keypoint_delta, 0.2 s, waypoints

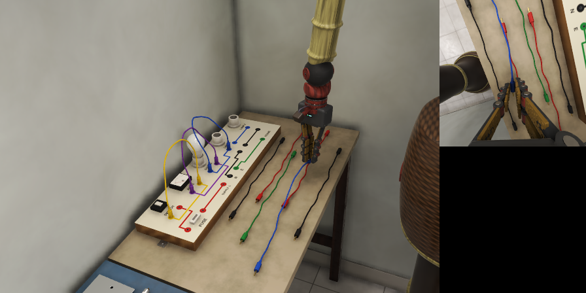R 215 794 1110, -6 100 -5, -72 -1 69, 12. Base. Camera 878, -5 55 83, 100 9 0

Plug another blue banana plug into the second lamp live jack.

R523493527475499495495499482 B500500500
